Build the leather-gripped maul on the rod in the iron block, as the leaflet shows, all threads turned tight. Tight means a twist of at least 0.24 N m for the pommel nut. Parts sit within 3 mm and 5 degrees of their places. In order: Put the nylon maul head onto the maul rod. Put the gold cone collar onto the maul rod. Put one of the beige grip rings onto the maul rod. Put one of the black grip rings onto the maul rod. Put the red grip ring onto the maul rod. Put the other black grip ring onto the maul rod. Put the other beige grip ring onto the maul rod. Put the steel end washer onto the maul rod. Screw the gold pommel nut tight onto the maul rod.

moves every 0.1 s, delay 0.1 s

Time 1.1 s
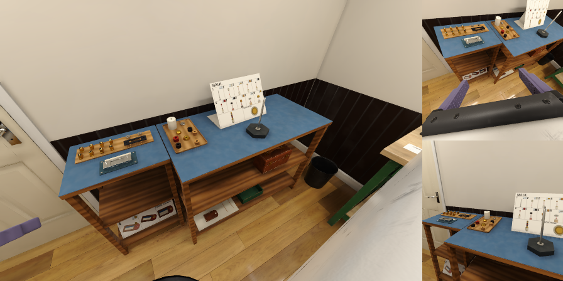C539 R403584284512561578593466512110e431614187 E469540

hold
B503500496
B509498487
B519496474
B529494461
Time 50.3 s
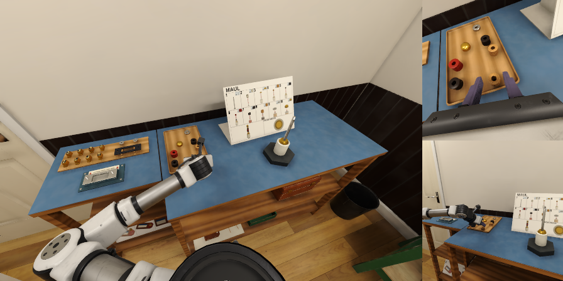C544 R484646372488567573599500517044e423608271 E513544

R499517506e503505502
R499513501
R500508500
hold
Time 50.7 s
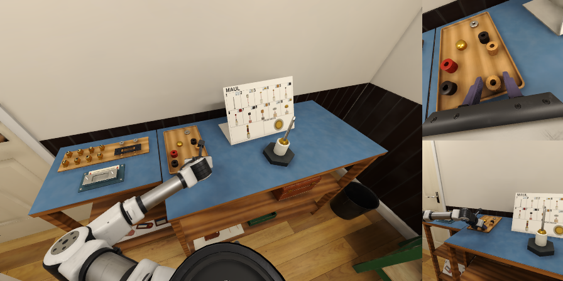C544 R484652375487567573599500516044e424611272 E513544

R500501500
R500500500500500500460
R500500500500500500460
R500500500500500500460
hold
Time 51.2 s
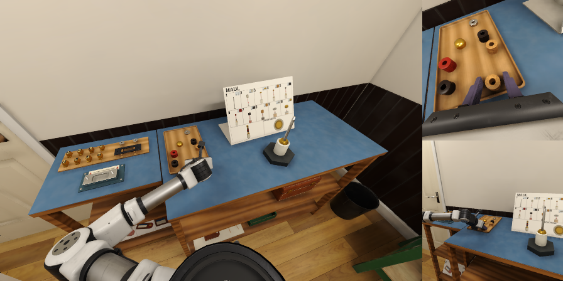C544 R484653375488567573599500516044e425611272 E513544

R500500500500500500469
hold
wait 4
R500485500
R502471500
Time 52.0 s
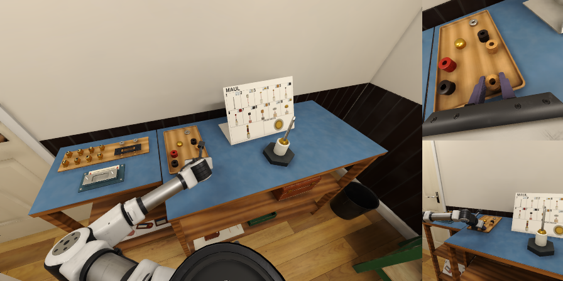C544 R484653375487567573599500517029e425611272 E513544

R514463501500503500500
R527463504500506500500e502481524
R540466506500509500500e507480533
R547468507500510500500
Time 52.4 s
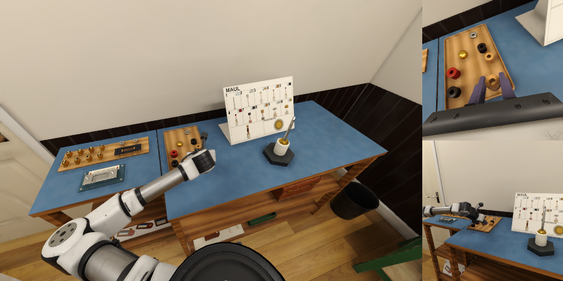C544 R489639376491567573599500513029e424605277 E513544

R550469507500511500500
R550470507500511500500
R550470508500511500500
R550470508500511500500
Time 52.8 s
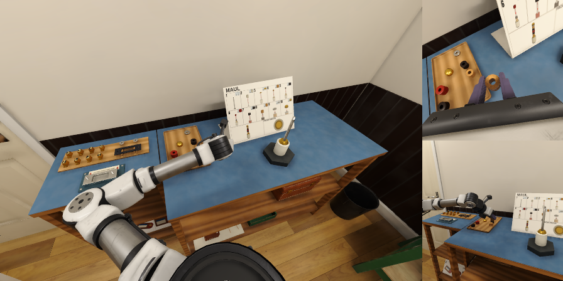C544 R510626379502567574600500497029e430598293 E513544

R551470507500512500500
R551470507500512500500e525478534
R551470506500511500500
R550469506501511499500
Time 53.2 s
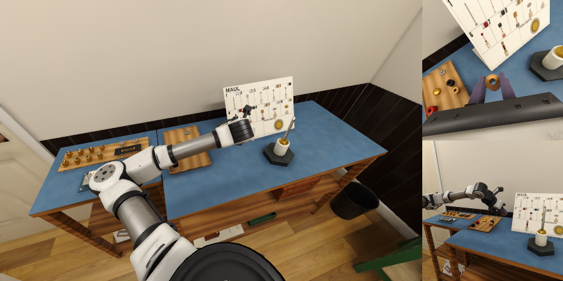C544 R531614383514568572598501481029e440590309 E513544

R550470507501511499500
R550470507500511500500
R550470506500512500500
R550470506500511500500
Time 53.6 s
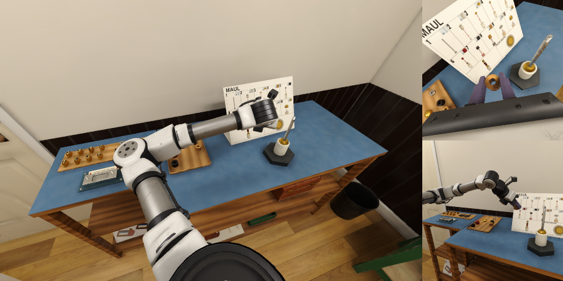C544 R552601385525568569594501466029e453582321 E513544

R549474507500510499500
R549479507500508499500
R544489506501505500500
R538498505501502500500
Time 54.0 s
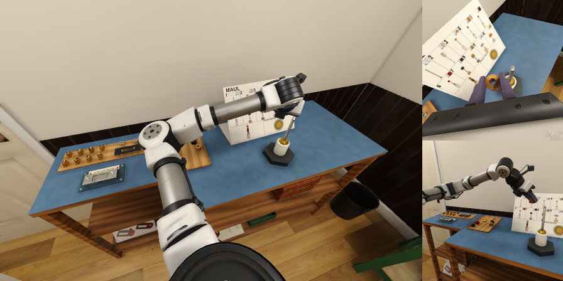C544 R571591388534568565589500454029e469575330 E513544

R528505504
R519507503
R509507502
R503506500
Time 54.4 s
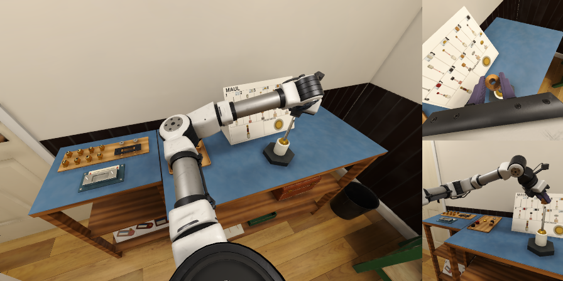C544 R586590390536567565587501451029e480574334 E513544

R500504500
hold
hold
hold
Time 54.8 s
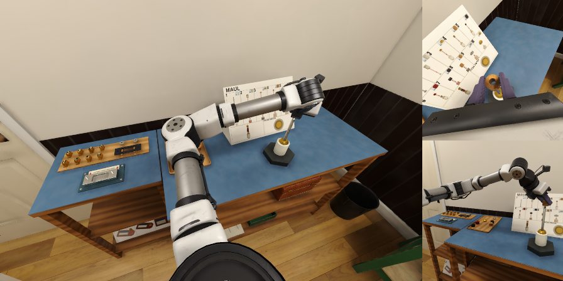C544 R587592391536567565587500451029e480575334 E513544

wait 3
R500502499
R500504499500501500500
R500505499
R500506499
R500505499
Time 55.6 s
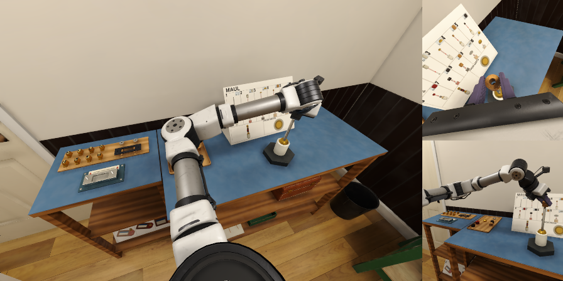C544 R587593390537567564587501450029e480576334 E513544

hold
hold
hold
R500505500
R500516500
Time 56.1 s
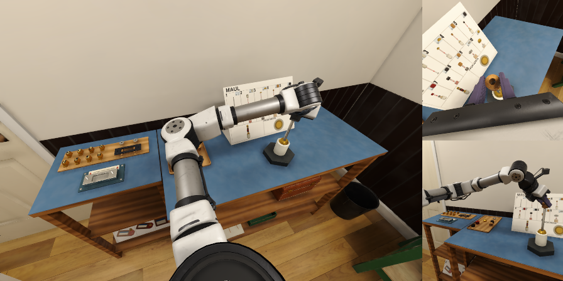C544 R587595390537567564587501450029e480576334 E513544

R500526500
R500531501
R500533500
R500534500
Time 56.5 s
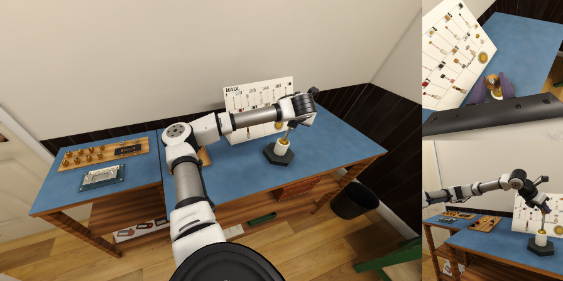C544 R587602390537567564587500450029e479581334 E513544

R500533500
R500532500
R500528500
R500524500499500500500
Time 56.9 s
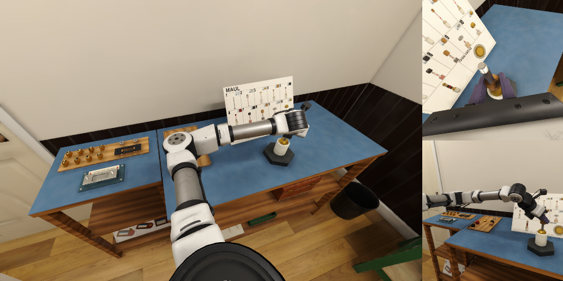C544 R587618390537567564587501450029e478589333 E513544

R500518500
R500512500
R500507500
hold
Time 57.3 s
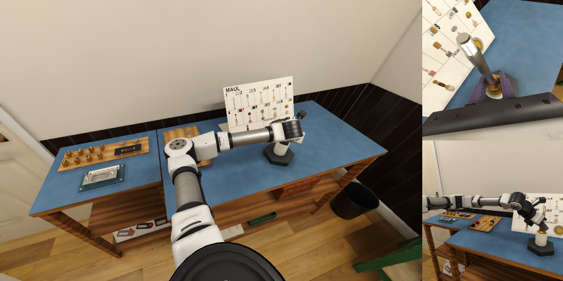C544 R587626390537568564587500450029e478594332 E513544

R500502500500500500500
hold
hold
R500500500
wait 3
R500500500500500500514
hold
hold
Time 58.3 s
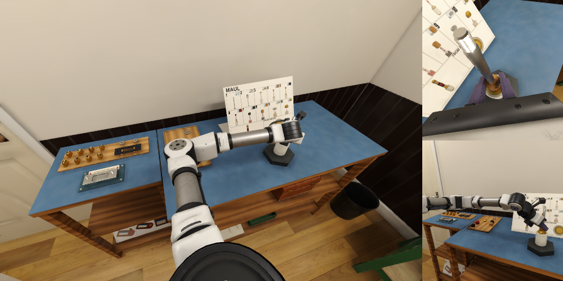C544 R587626390537568564587500450029e478594332 E513544

hold
hold
hold
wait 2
R493500488
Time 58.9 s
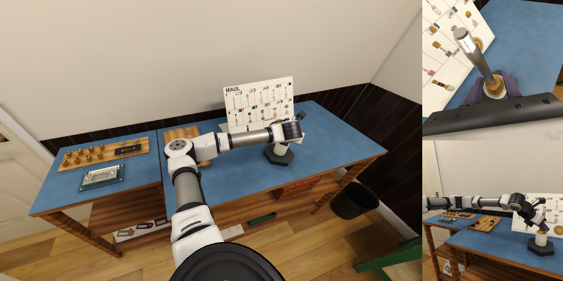C544 R587626390537568564587500450043e478594332 E513544

R484499478500499500503
R469500479500497500500
R456503487500494500500
R448507500501492500500
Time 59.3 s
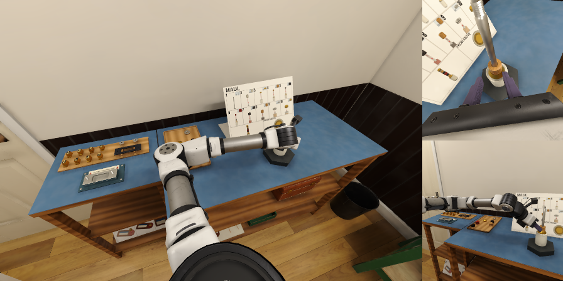C544 R578626383535567565588500453043e471595329 E513544

R445509511501490500500e464505479
R444510516501489500500e467505478
R444510517501489500500e469505477
R444511517500489500500e472505477
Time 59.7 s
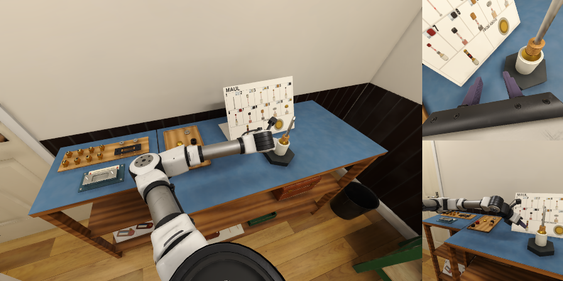C544 R555630387525566571594500466046e455598320 E513544

R445511516500489500500e474505477
R445510516501489500500e475505476
R444510516501489500500
R444510516501489500500
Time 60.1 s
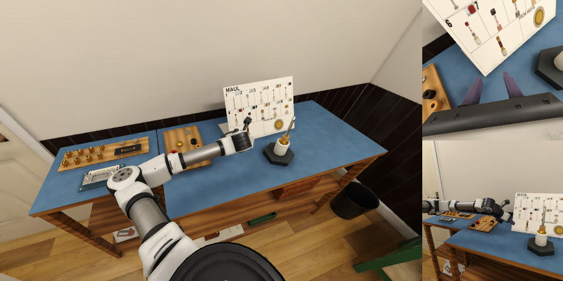C544 R531634393514565574598500481046e444600310 E513544

R444510516501489500500
R445510516501489500500e484503479
R445511516501489500500e486502481
R446510515501489500500e489504483
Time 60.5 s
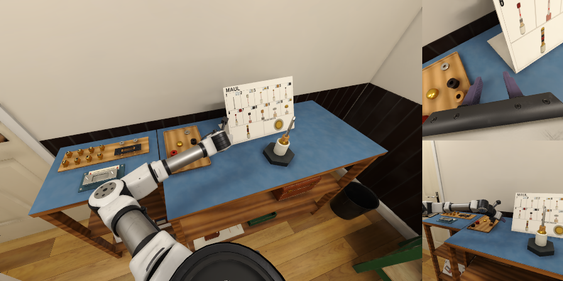C544 R507639400502564576600500497046e436603300 E513544

R447510514501490500500e490503484
R453508513501491500500
R459507511501492500500
R468506509500494500500
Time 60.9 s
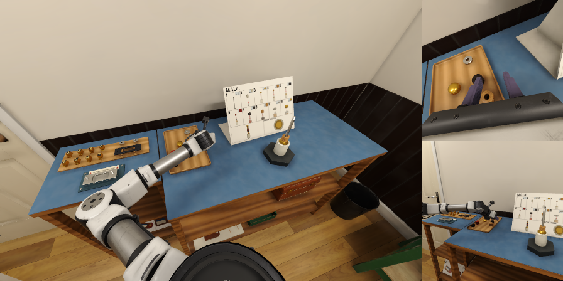C544 R486643405492563577599500511046e432604293 E513544

R475505507500495500500
R484503504
R492501502500498500500
R496500501
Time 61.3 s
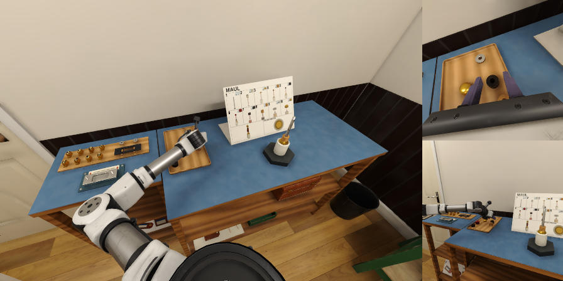C544 R477645408487563576599500517046e431605291 E513544

hold
hold
R500500500
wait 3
R499507505501500501500
R498515509
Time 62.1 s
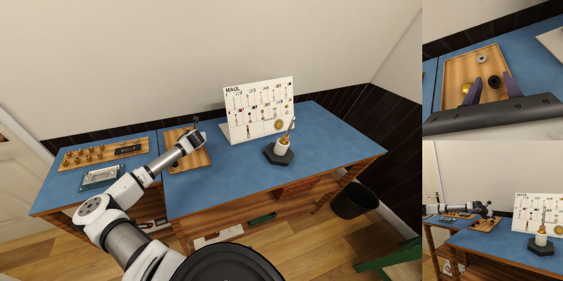C544 R476645408487564576598500517046e431605291 E513544

R499518508
R499516504500499500500
R499511501
R500507500e500500500
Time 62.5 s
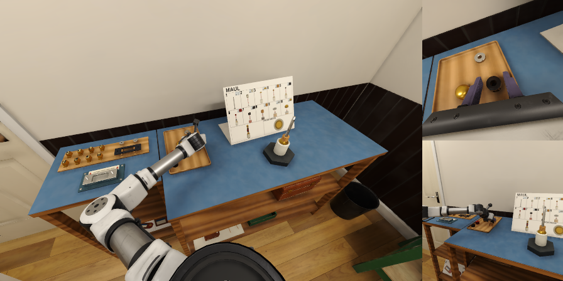C544 R475651411486563576598501518046e433609292 E513544

R500503500
hold
hold
R500500500500500500460
R500500500500500500460
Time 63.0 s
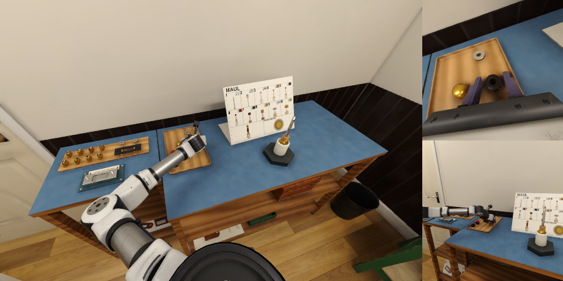C544 R475653411486563576598501518046e433609292 E513544

R500500500500500500460
R500500500500500500460
R500500500500500500469
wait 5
R500486500
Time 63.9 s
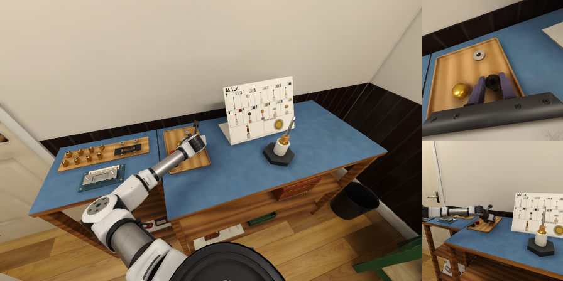C544 R476653411486563576598501518030e433609292 E513544

R502473499500501500500
R512464497500503500500
R525464495500505500500
R539467493500508500500e502480513
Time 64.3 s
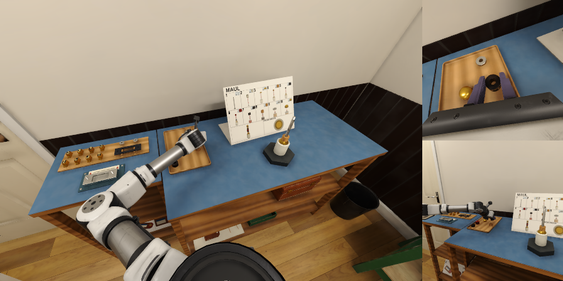C544 R477644411487563577599500516030e432605293 E513544

R547471492500510500500
R549473491500510500500
R549473491500510500500
R550472491500511500500
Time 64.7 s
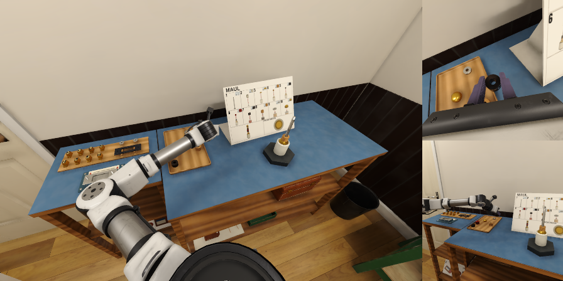C544 R496631407497563578600501504030e433598298 E513544

R550473490500511500500e511482519
R550473490500510500500
R550472490500510500500
R550473490500511500500
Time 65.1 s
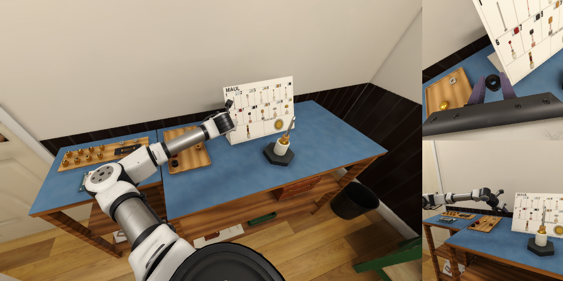C544 R517619404508563578599501489030e438591307 E513544

R549473490500511500500
R549473490500510499500
R549472490500510499500
R550472490500511500500e524481520
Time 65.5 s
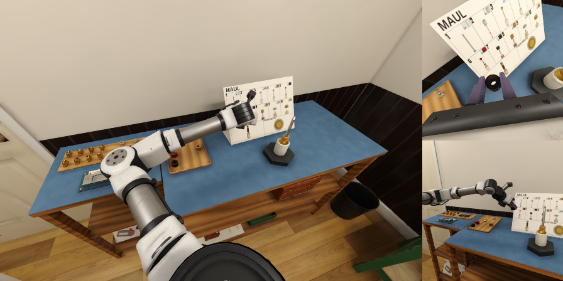C544 R538607399520563575597501474030e446585315 E513544

R550472490500511500500e527479520
R550473490500510500500e528481519
R549474490500510500500e528482517
R548478489500509500500e530485516
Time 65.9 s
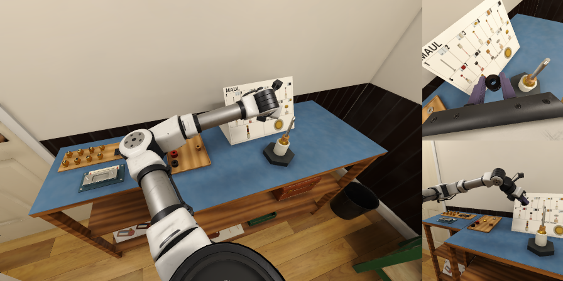C544 R559596395531563571592501460030e457577324 E513544

R546484490500507500500
R542492492500504500500
R536499493
R526505495
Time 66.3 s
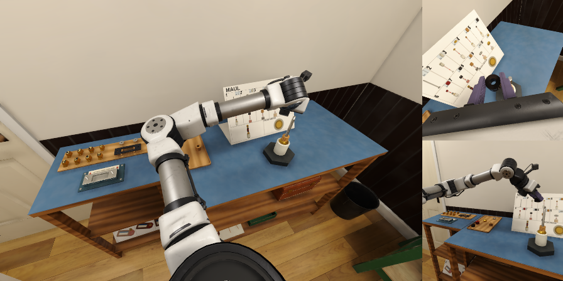C544 R578588391538563568587501451030e471571330 E513544

R517507496
R508507498
R503506499
hold
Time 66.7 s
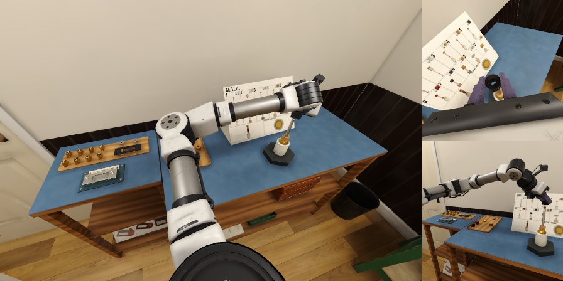C544 R586591390538563568587501451030e477572333 E513544

R500502500
hold
hold
hold
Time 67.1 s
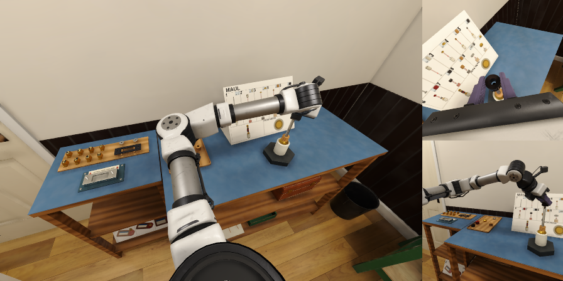C544 R587592390538563568587501451030e477572333 E513544

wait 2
R500501501
R500504501
R500506501
R500506500
R500505500500501499500
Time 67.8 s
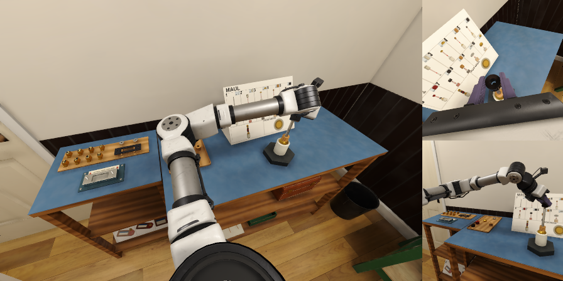C544 R587594390538563568587501451030e477573333 E513544

hold
R500501500500500500500
hold
hold
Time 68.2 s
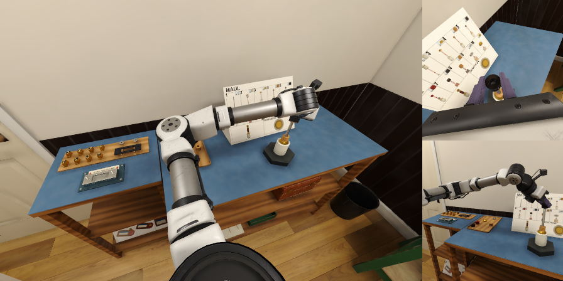C544 R587595390539563568587500450030e477574333 E513544

R500504500
R500514501
R500525501
R500532500
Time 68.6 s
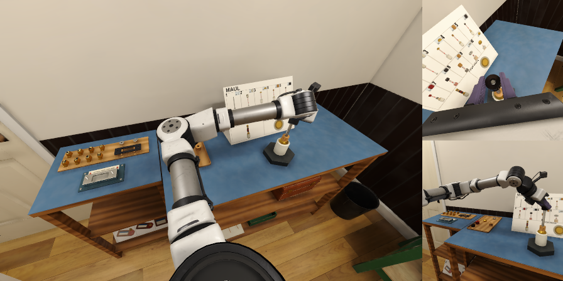C544 R587598390539563568587500450030e477575333 E513544

R500534500
R500533500
R500530500
R500525500
